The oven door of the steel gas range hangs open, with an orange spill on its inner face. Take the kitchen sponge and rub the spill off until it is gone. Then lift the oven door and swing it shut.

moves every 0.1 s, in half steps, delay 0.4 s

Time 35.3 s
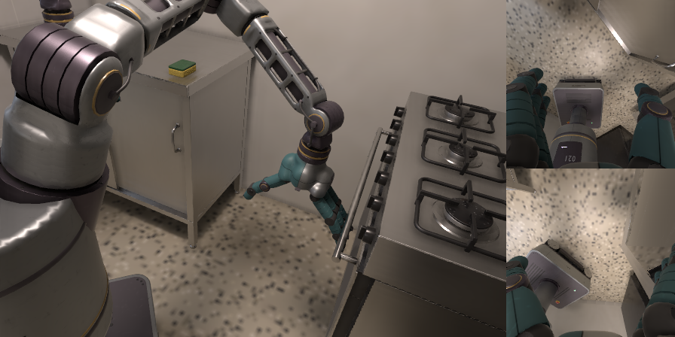C536 R542680441492600504590509457201t500348711i537668703m500664706r463663707e474530491 L361630521500600500594500533202t500620732i537383734m500383734r463383734e340471437

R416486539e422472514
R420486537i500498502m500499501r500499500e424474511
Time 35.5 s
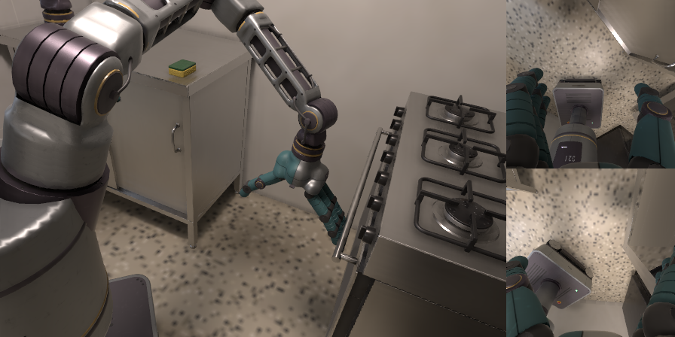C536 R538679444492600504590509456201t500348711i537669702m500664706r463664706e471528492 L361630521500600500594500533202t500620732i537383734m500383734r463383734e340471437

R429486535r500499500e435478507
R442490527e449482504
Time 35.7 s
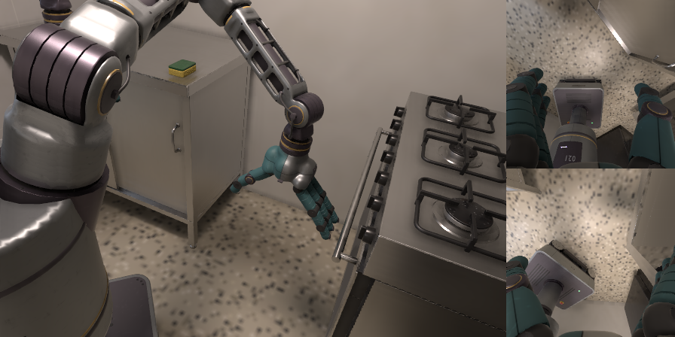C536 R532678447493600504590508456201t500348711i537669702m500664706r463664707e463525494 L361630521500600500594500533202t500620732i537383734m500383734r463383734e340471437

R454492521e460486503
R474494511
